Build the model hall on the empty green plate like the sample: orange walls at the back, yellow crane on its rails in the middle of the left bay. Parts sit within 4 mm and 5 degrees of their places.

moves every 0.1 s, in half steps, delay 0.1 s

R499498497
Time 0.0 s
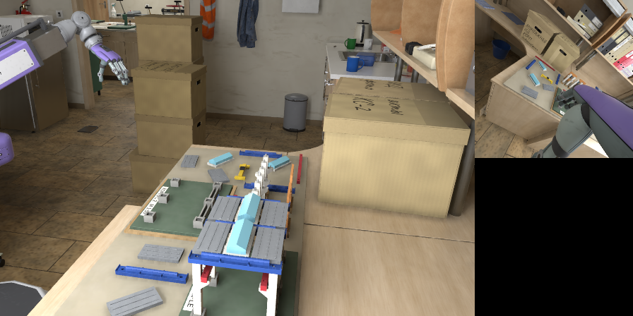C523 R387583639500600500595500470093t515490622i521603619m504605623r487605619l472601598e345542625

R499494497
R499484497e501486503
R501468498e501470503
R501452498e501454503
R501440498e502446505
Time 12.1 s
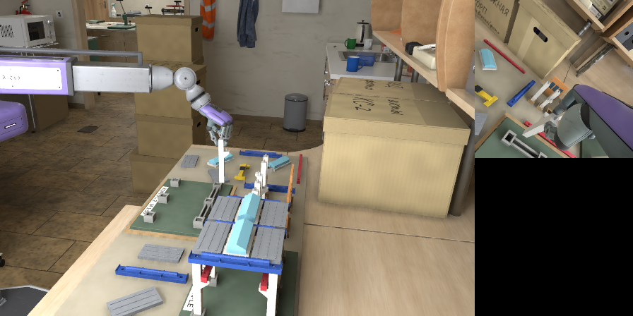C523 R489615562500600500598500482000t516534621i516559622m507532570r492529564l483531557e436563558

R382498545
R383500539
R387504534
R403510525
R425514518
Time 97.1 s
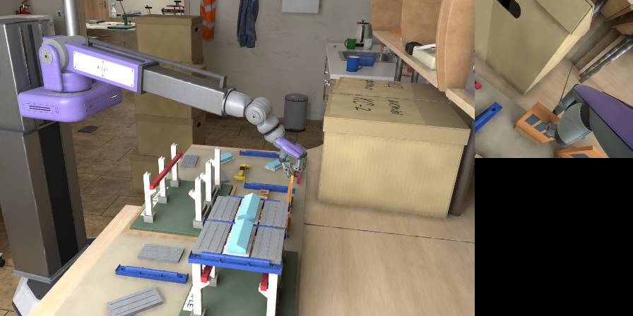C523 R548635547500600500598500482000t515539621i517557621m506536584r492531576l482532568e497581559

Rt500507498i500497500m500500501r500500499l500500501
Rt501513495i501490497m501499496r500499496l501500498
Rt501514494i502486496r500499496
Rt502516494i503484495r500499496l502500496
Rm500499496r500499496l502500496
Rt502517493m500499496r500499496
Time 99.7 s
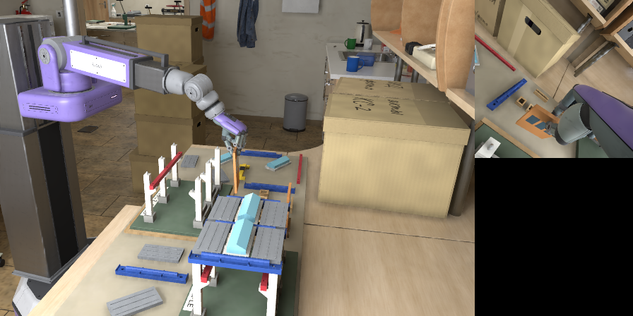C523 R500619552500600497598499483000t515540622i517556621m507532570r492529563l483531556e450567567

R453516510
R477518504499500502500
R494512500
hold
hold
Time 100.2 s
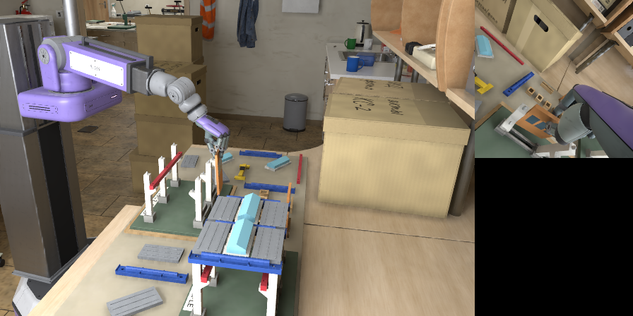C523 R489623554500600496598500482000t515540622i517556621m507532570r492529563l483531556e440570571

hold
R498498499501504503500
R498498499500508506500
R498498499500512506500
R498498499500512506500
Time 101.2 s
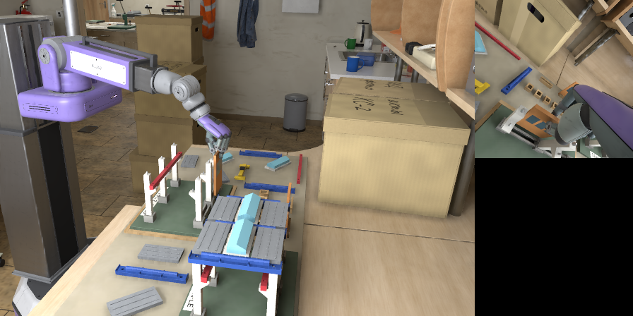C523 R489623554493600497596506473000t515540622i517556621m507532570r492529563l483531556e443568572

R498498499
Rt504519492i502488496l501500501
hold
hold
R494500500
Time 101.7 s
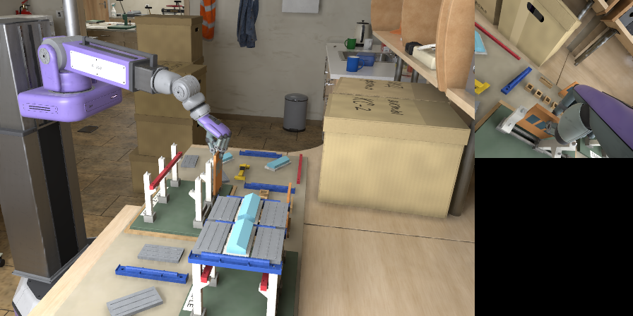C523 R489623554493600497596506473000t515541622i516557621m507532570r492529564l483531556e443568572

R489502502t503516493i502485495
R487502501
R487502501
R487502501502500501500
R486502503
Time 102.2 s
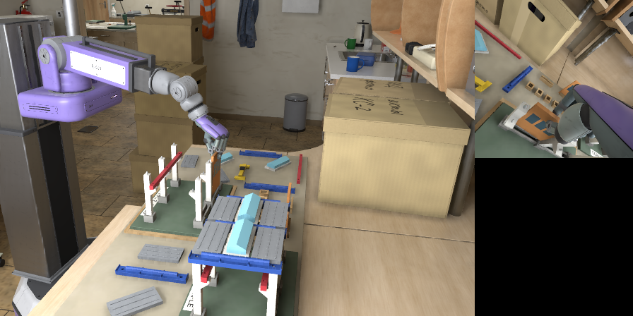C523 R487624554493600497596506473000t516541622i516558621m507532570r492529564l483531556e441569572

R490504503
R495508502
R500506504
R501504509
R500502506
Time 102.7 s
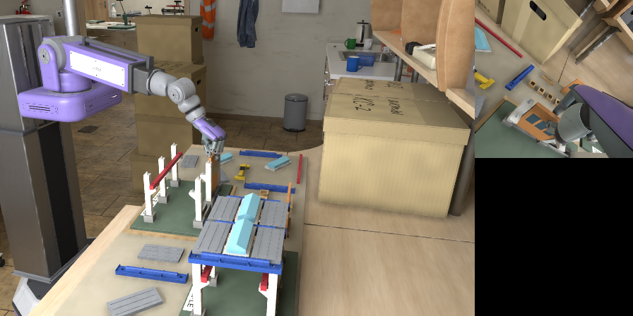C523 R485625555493600498596507473000t516541622i516558621m507532570r492529564l483531556e440570573

R498506499502500501500
R498508495504500500500
R498510493
R498510495503500499500
R498510495503500499500
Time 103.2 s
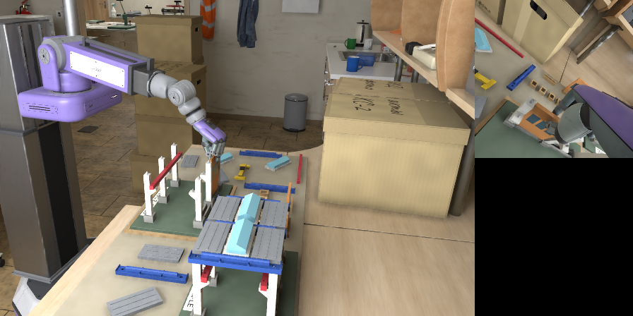C523 R485627555493600500596507474000t515541622i516558621m507532570r492529564l483531556e440571572

R498510495
R497510497
R498512499
R498508499
hold
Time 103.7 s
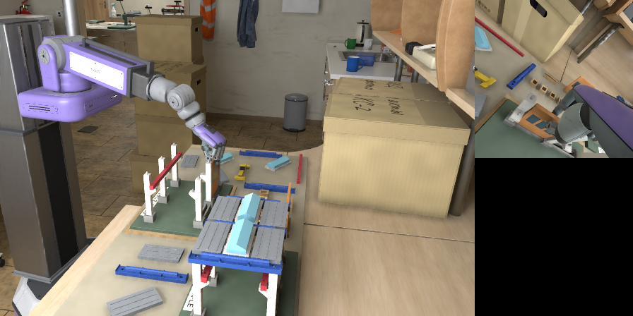C523 R485630555493600501596507474000t515541622i516558621m507532570r492529564l483531556e440574571

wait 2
Rt502510496i501491498
Rt500502500i500498500r500500499l500500501
Rt500499500i500501500r500500499l500500499
Rr499500500l501500500
Rt500500499i500501500r499500500l501500500
Rt501499499i500501500r500500501l500500501
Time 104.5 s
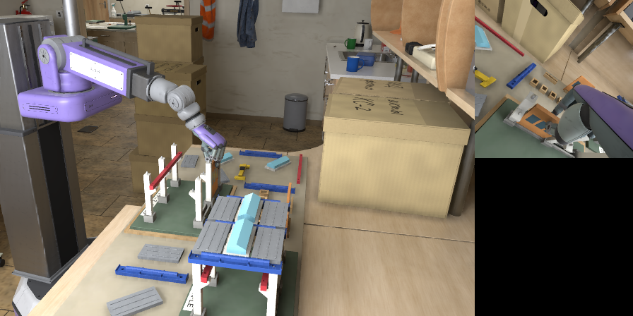C523 R485630554493600501596507474000t515539622i516559622m507532570r492529564l483531556e440574571

R498492499t500496500i499504501r501500500
R500470500t500492500i499506501m500500503r500500503l500500506
R506450502t500491500i499507501m500502511r500499506l500500508
R519440507t500491500i499506500m500501508r499501509l500499508
R539446515501498498500i500503500r499501507l500501506
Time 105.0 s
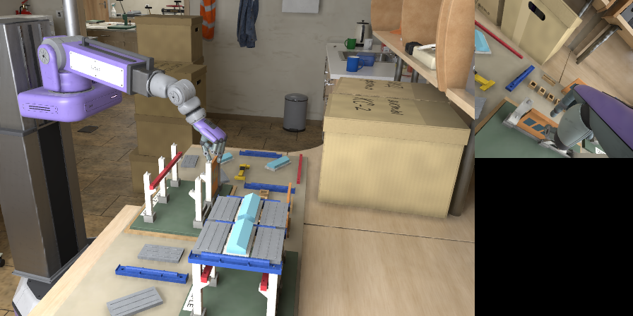C523 R486624555493600501596507473004t515531622i515566623m507533576r493529569l482531562e440571571

R567464527i500501500m500501506l500502505
R588486538501496498500r499501503l500502504
R602504547r500501503
R604514553499496497500m499501503
R602520558500498496500m499501502r500501502l500500502
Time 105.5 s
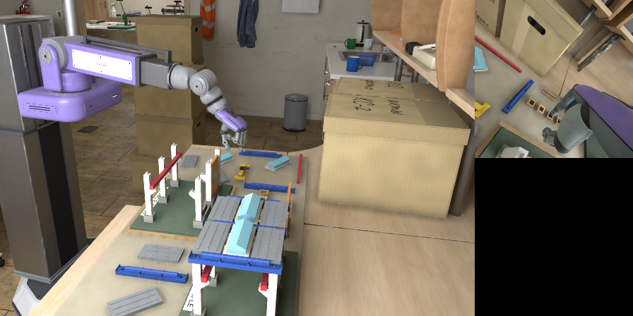C523 R504620563494600501597506476010t515527622i515568623m507534584r492531576l482532568e455565575

R599524561500498496500m500501502
R595528564501498496500m500502502
R594530568501496496500l500500501
R589532570500496496500
R586534573500496496500
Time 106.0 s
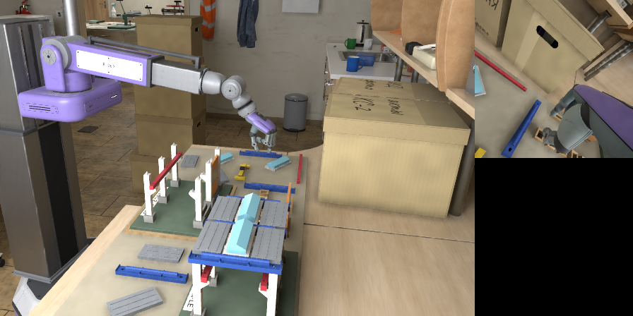C523 R528626578496600501597504478011t515527622i515568623m506536587r491531578l482532570e476571586

R582536576
R579538579501498496500
R574538580
R572540581500496496500
R569542582
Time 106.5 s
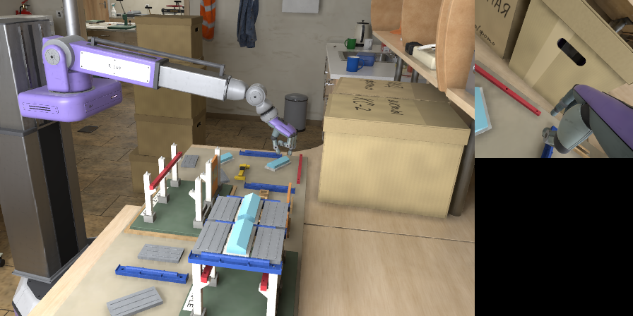C523 R548636596498600501598502480011t515527622i515568623m506537587r491531578l482532570e495580601

R566546585
R562550584501498498500
R553552576
R536548557501498496500
R523538536
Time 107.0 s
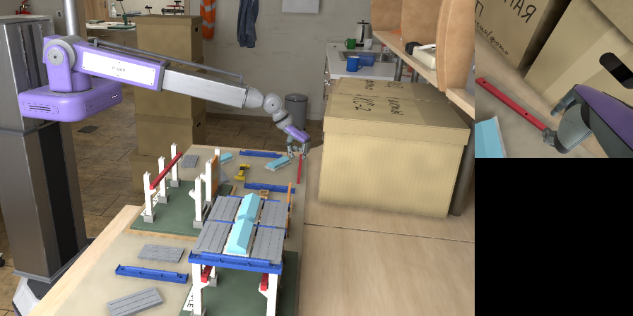C523 R563648616499600500598501482011t515527622i515568623m506537587r491531578l482532570e510591617

R509530516
R502520505
hold
R498500499
hold
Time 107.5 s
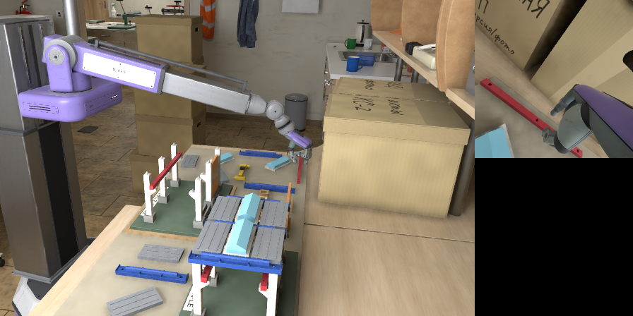C523 R566654619500600500598500482011t515527622i515568623m506537587r491531578l482532570e513597621

hold
hold
R496516499
R494532498t500501500
R494538498t500504501i500497500
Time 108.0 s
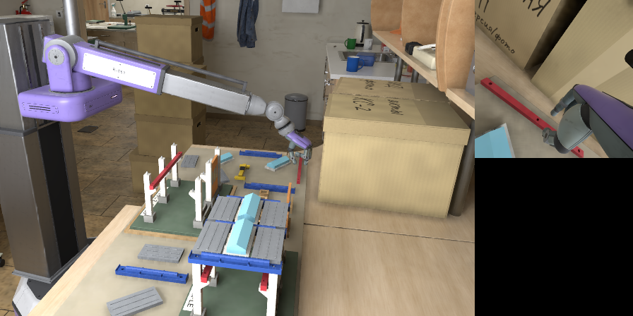C523 R566656619500600500598500482011t515527622i515568623m506537587r491531578l482532570e513598621

R497528497t500504499i500496499m500499499r500500499l501500500
R499514497t500501500i499500500m500499500r500500499l501500501
Rt500501500i500499500r499500500
Rt501505499i501497500m500500499r500500499l500501500
Rt500500501i500501500m500501500r500499500l500501501
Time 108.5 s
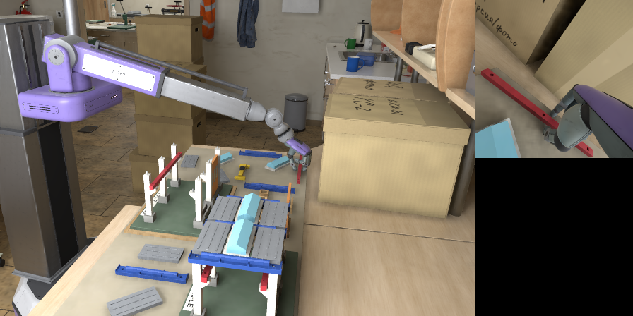C523 R565661619500600500598500482006t515530622i515566623m506536587r491532578l482532570e513604621

Rt500503500i500498500r500500499
Rt499503500i500496499
Rt500504500
R498498499t500504500i500497500
Rt500504500i499503500
Rt500499500
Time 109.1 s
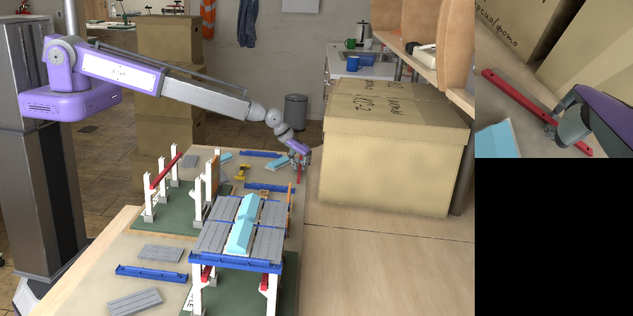C523 R565661619500600500598500482000t515535622i516561622m506537587r491532578l482533570e513604621

Ri500499500
Ri500496499
Ri501495499
hold
Rt501503499i500499500l501500500
Rt501510497i501493499m500498497r500499496l501499498
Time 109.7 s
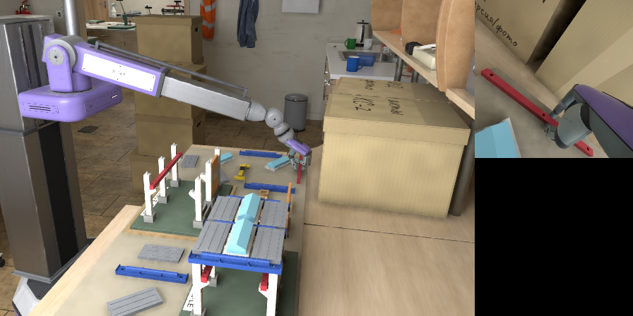C523 R565661619500600500598500482000t515535622i516560622m506537587r491532578l482533570e513604621

Rt502516494i502487496m500498496l502499496
Ri502486496m500498496r500499496
Rt502516494i503484495m500498496r500499496l502500496
Rm500498496r500499496l501499496
Rm500499496r500499496l501499496
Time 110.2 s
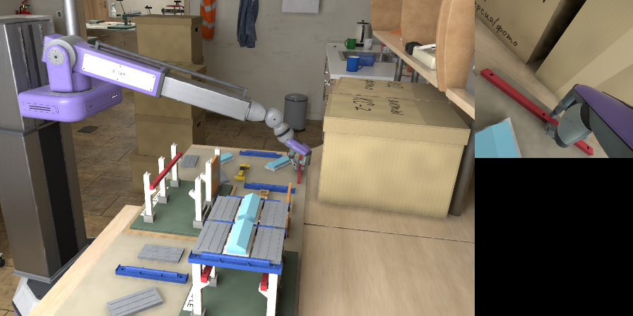C523 R565661619500600500598500482000t515537621i516559622m506534582r491531574l483531566e513604621

Rm501499496r500499496l501499496
Rm501499496r500499496l501500496
R498494499m500499496r500499496
R498492499m500499496r500499496l500500497
R496490499m500499496r500500496
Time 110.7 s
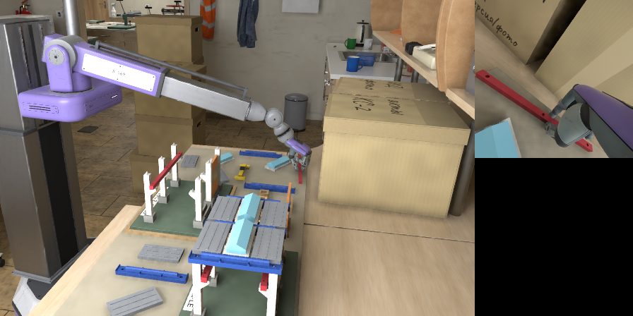C523 R565661619500600500598500482000t515538621i518559622m507533576r492529569l483530560e513604621

R496486499
R496476494m500500497r500500496l501501499
R493462485
R481442461
R468426439500500500500
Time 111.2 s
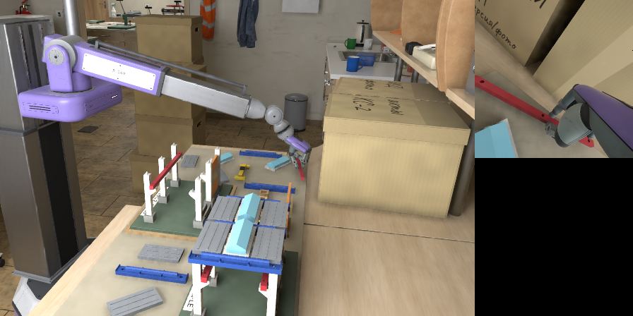C523 R565657618500600500598500482000t515538621i518559622m507532571r492529565l483531556e512600620

R455424421
R452428413
R445434408
R443436408t504515494m500501499l500500501
R438442410
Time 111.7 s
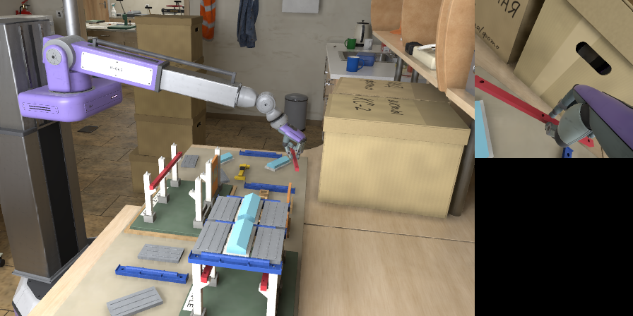C523 R555641601500600500598500482000t515538621i518559622m507532571r492528565l483531556e503586605

R434444409
R430446409
R428450413
R423450415
R420454418
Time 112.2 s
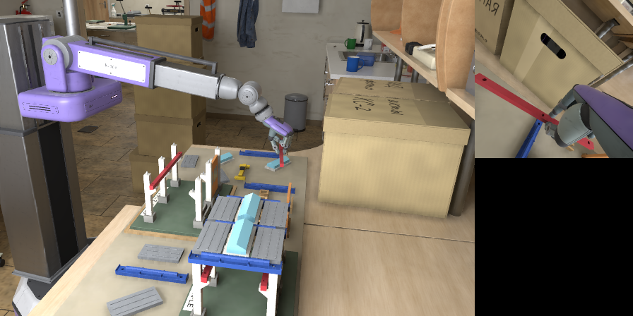C523 R540628579500600500598500482000t516538621i518559622m507533570r492528564l483531556e488575587

R417456419
R415458420
R411460425
R407462428
R402466431
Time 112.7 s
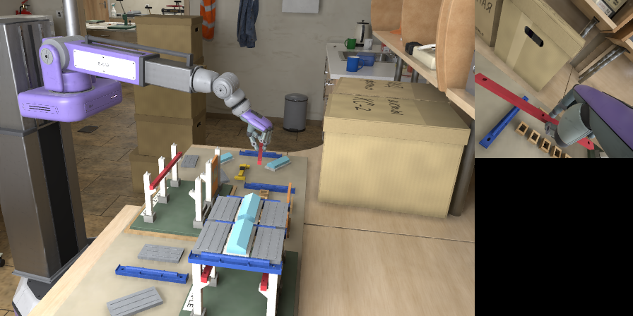C523 R521618560500600500598500482000t516538621i518559622m507533570r492528564l483531556e469566572

R401470434
R398474437
R394478440
R392488446
R392500452
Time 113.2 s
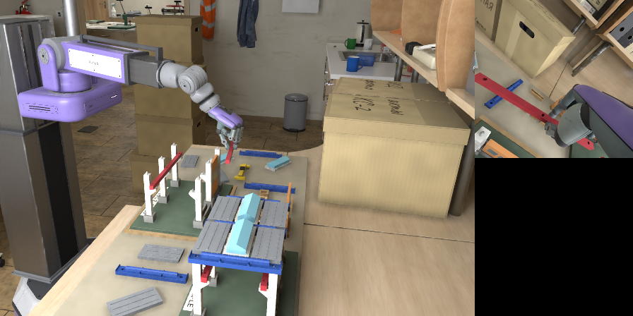C523 R497612545500600500598500482000t516538621i518559622m507533570r492528564l483531556e448561560

R404520461
R420536469499500502500
R447550482
R471552491
R488544498
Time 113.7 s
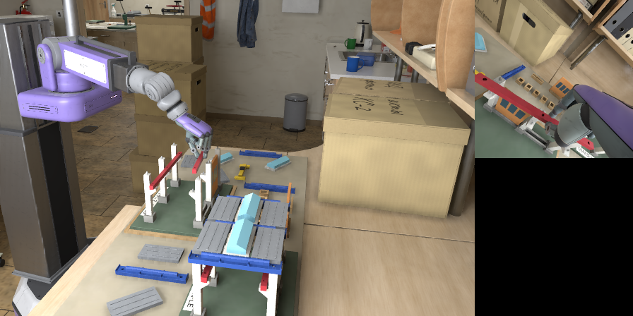C523 R476617536500600500598500482000t516538621i518559622m507533570r492528564l483531556e429565554

R496530499t504515494
R500514500
hold
hold
hold
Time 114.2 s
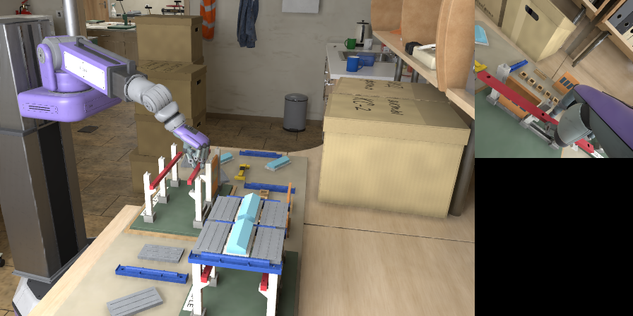C523 R475624536500600500598500482000t517538621i518559622m507533570r492528564l483531556e429571554

R498498499
hold
R501502498501502498500
R505506498503502499500
R508508497503504497500
R508508497503504497500
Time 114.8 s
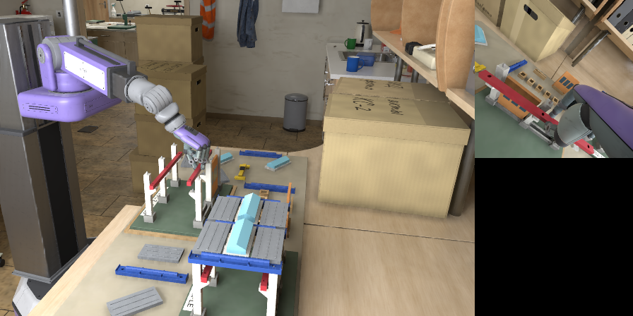C523 R475625536500600501598500482000t517538621i518559622m507533570r492528564l483531556e429571554

R507508498503504497500
R507508498503504497500
R504506500503502499500
R501508498
R500508500
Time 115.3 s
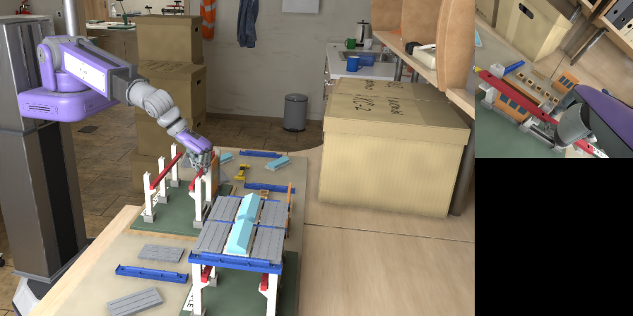C523 R477627535502600503598499479000t517538621i518559622m507533570r492528564l483531556e430573553

R498510499
R500512500
R498510499
hold
hold
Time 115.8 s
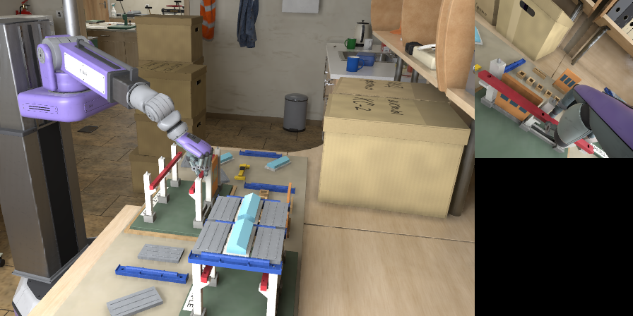C523 R477630535502600503598499479000t517538621i518559622m507533570r492528564l483531556e430576552

hold
Rt501508498i500492498r500500499
Rt499500500i500499500r500500501l501500500
Rt500499500i500501500r499500500l500500499
Rr500500499l499500500
Rt501500499i500501500r500500499l500500501
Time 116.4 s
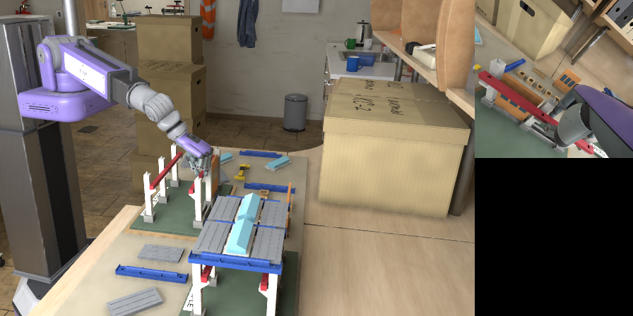C523 R477630535502600503598499479000t516535622i517560622m507533570r492528565l483531556e430576552

Rt501499499i500501500l500500501
Rt501495500i500505501m500500501r500500501
Rt500494500i499505500m500501508r500501505l500500505
Rt498495500i498504500m500502509r500501505l500500509
Rt498498500i498501500m500502509l500501510
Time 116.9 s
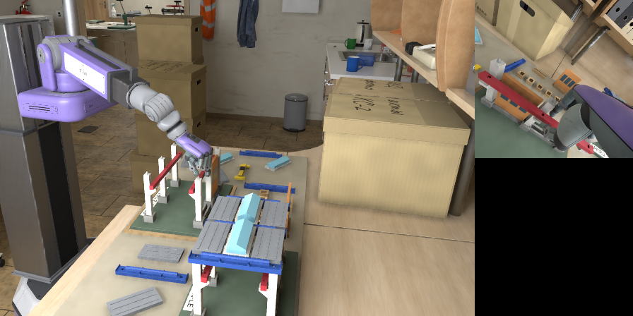C523 R477630535502600503598499479004t517531621i517565623m507533574r492529567l482531559e430576552

R500488500m499502508r499502508l500501505
R503470499m499502507
R515454493m500501506r499501506l500501502
R537450482m500501503r500501503l500501505
R565456469500498500500
